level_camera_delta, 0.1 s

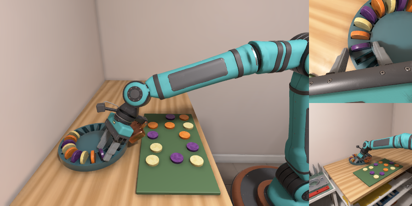R -165 411 452, -51 80 -32, -53 0 85, 58. Base. Camera 455, 1 45 89, 100 -1 0

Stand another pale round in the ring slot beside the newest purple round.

R509472502506496491500
